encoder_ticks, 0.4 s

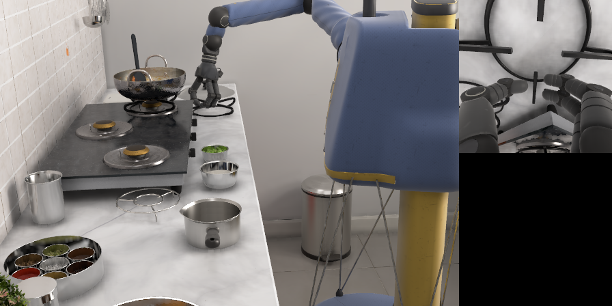R joints 126 66 -124 114 -66 14 -6, 702 -412 35, 16 24 -96, -81 58 1, 25, tips 0 -25 159, 15 23 160, -15 23 160. Torso joints 526. Base. Camera 43 1925 658, 22 -92 -32, -98 -22 -4
3476,2803,632,3347,1293,2209,1976,25,0,-25,159,15,23,160,-15,23,160,526,0,0,2048

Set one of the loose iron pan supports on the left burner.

3445,2807,658,3347,1292,2196,1974,26,0,-24,159,15,23,160,-15,23,160,527,0,0,2048
